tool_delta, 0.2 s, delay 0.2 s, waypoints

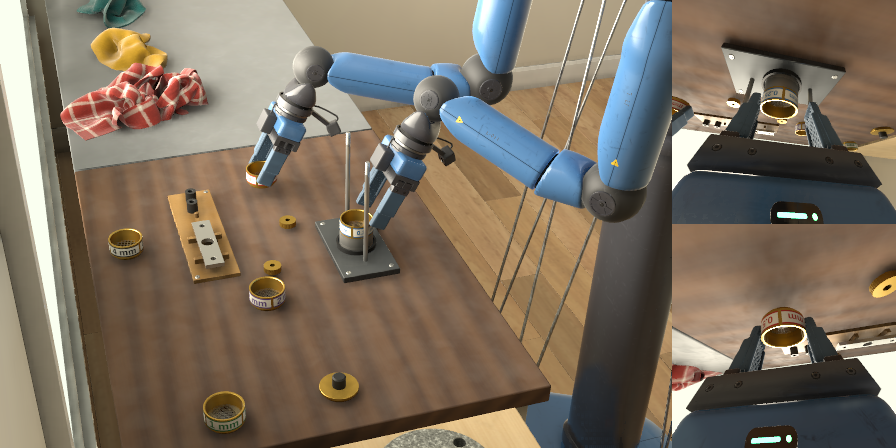R -138 981 1672, -44 88 -14, 29 -1 -96, 56. L 65 947 1480, -45 88 -13, 28 0 -96, 63. Base. Camera 1028, 0 55 83, 100 0 0

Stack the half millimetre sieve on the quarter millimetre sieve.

R519531475501500500490 L506535484499500499500 B500500500
